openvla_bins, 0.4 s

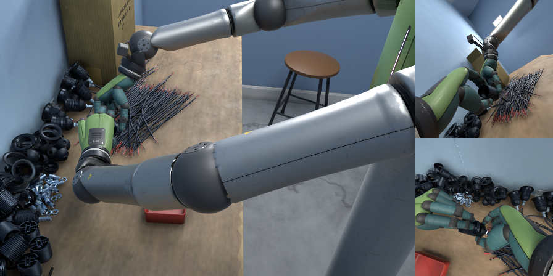R -237 -26 1025, 14 99 1, -97 13 19, 16, tips 17 25 124, 18 67 125, 6 45 63, -10 43 56, -22 42 51. L -238 -22 977, -14 -4 99, 2 100 4, 30, tips 17 -23 124, 22 -69 126, 6 -67 125, -10 -43 56, -22 -42 51. Camera 714, 6 -79 -61

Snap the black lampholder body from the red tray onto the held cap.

128 128 128 128 128 128 0 130 139 120 131 117 120 128 128 128 128 128 128 128 128 128 127 129 134 128 128 128 41 127 128 128 129 127 129 128 128 128 128 128 128 128 128 128
